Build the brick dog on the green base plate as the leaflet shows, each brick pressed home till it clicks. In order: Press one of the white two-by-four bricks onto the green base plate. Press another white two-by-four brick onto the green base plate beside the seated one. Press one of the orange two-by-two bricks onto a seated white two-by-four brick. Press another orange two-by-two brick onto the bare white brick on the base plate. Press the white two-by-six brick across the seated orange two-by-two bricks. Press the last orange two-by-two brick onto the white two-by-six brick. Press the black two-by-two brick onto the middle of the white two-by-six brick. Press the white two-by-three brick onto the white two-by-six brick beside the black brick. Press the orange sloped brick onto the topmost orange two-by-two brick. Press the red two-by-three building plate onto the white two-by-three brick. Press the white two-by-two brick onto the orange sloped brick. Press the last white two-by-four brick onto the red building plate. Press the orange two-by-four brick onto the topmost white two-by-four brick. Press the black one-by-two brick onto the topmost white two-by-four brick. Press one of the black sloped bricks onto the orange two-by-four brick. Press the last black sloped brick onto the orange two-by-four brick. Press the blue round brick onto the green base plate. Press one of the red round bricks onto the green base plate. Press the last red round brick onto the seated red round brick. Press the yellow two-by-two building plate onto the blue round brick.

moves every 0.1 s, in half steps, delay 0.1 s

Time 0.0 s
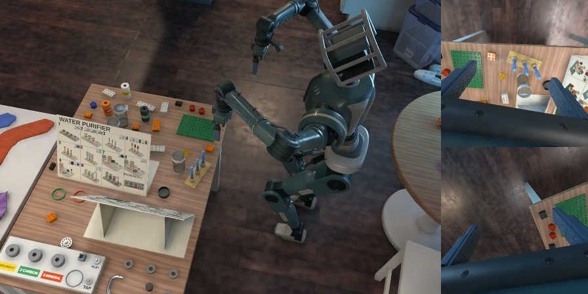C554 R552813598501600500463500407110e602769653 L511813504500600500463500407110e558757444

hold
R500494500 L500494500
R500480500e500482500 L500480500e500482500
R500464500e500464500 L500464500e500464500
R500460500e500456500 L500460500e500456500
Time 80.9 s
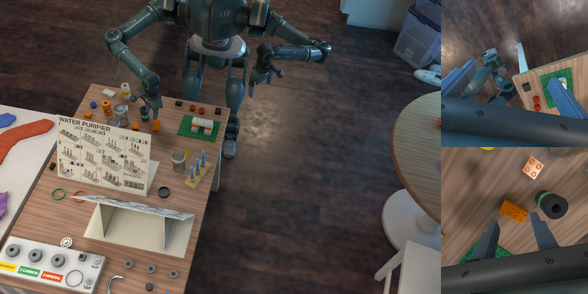C554 R427862560491600500439495579048e387803619 L553830576500600500429500429110e618797606

R422510497492584503500
R425530497492580503500e481506524
R436550496492568503500
R462560498496542502500
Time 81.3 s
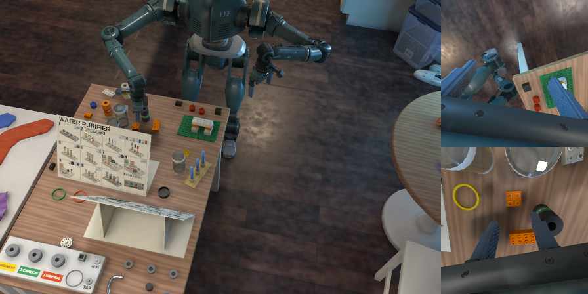C554 R411866560489599500494499600048e382804625 L553830576500600500429500429110e618797606

R486558501
R500536500
hold
hold
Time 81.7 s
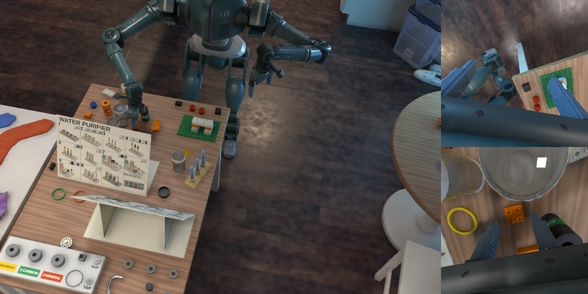C554 R408875560488599501506500600048e383808626 L553830576500600500429500429110e618797606

hold
hold
R496518499
R492538500
R493550502
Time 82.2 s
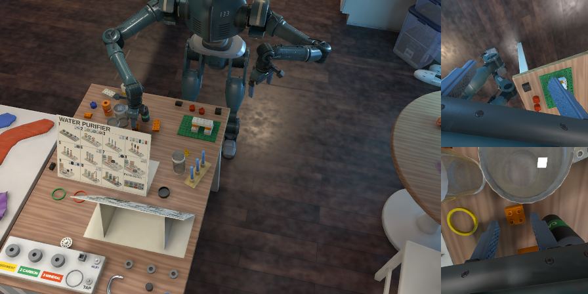C554 R407878560488599501506500600048e383809626 L553830576500600500429500429110e618797606

R496544502
R497528500
hold
hold
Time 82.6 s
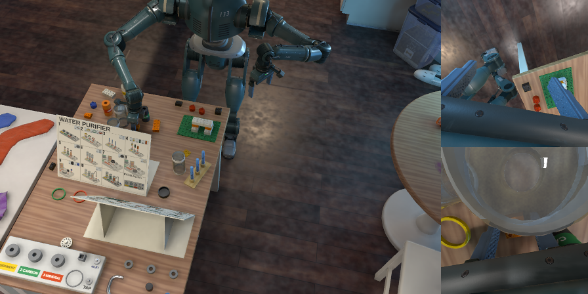C554 R406885560488599501506500600048e384812626 L553830576500600500429500429110e618797606

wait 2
R500500500500500500460
R500500500500500500460
R500500500500500500460
R500500500500500500466
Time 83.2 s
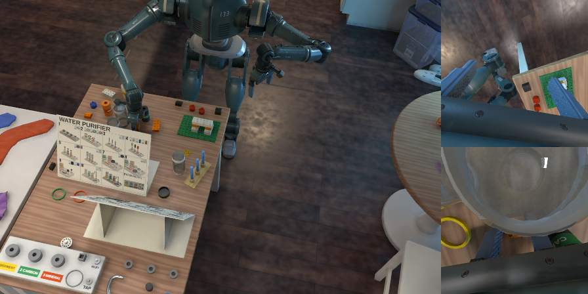C554 R406885560488599501506500600034e384812626 L553830576500600500429500429110e618797606

hold
hold
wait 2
R500476500
R507450498500498500500
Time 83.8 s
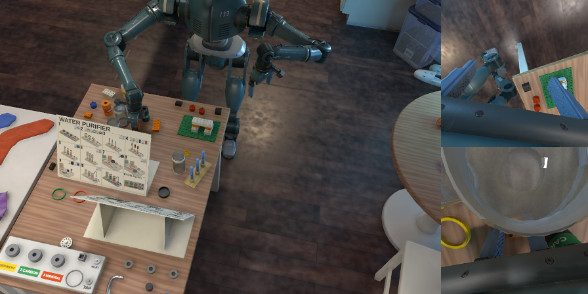C554 R406885560488599501506500600031e384812626 L553830576500600500429500429110e618797606

R537432485500484500500
R572434470501468499500
R601446459501454499500
R612464455501448499500
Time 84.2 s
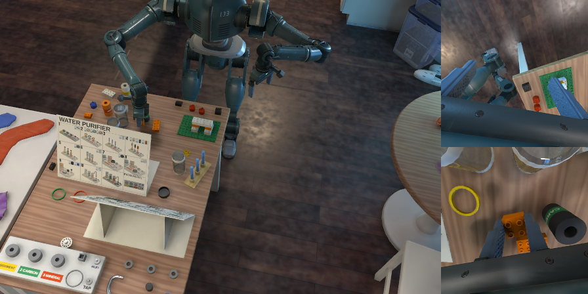C554 R413873557489599499495500600031e385808623 L553830576500600500429500429110e618797606

R621478458501446499500
R623484462500446497500e570490442
R626484473499444499500
R627482487499442499500
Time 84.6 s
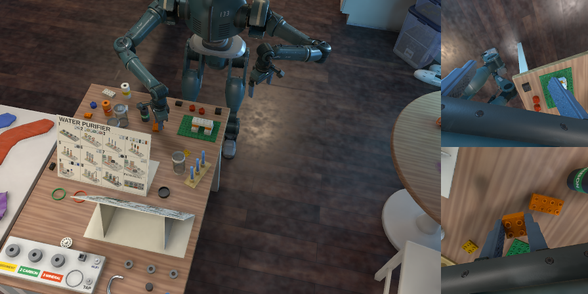C554 R438867548491600496457499590031e399807610 L553830576500600500429500429110e618797606

R626484503497442500500
R626484516497444500500
R625486528499444501500
R621488539499446501500
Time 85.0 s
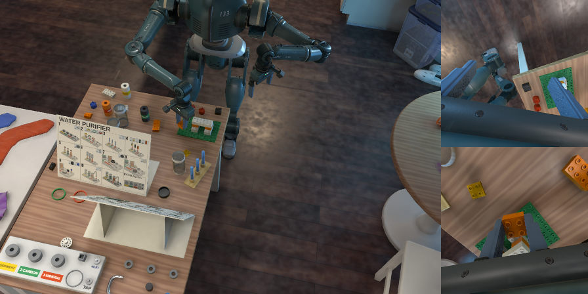C554 R468863548494599491421501561031e412805602 L553830576500600500429500429110e618797606

R619492544499446501500
R610498542499450501500
R582514531499464501500
R546530517499480499500
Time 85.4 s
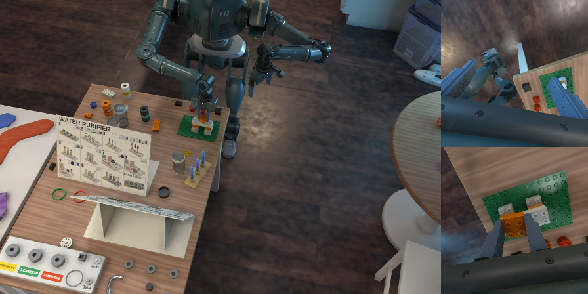C554 R492862557496599489404500528031e426804598 L553830576500600500429500429110e618797606

R517526508499492499500
hold
hold
hold
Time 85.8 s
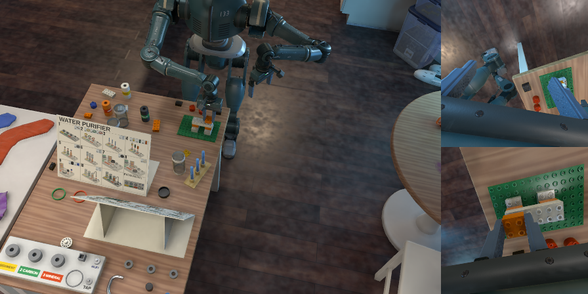C554 R496866558497599488402500522031e430807597 L553830576500600500429500429110e618797606

R500502500503500500500
R500504500504500501500
R501506501
R500508500501500501500
R500510500
